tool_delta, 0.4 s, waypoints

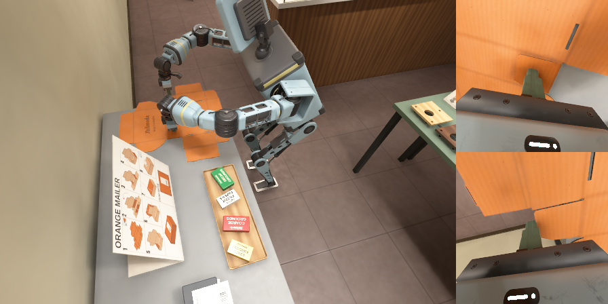R -352 993 1193, 1 100 1, 24 0 -97, 0. L -283 979 893, -4 98 17, 22 18 -96, 0. Base. Camera 1000, 0 80 60, 100 -1 0

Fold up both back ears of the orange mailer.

R498506494 L500501509500501500501 B500500500
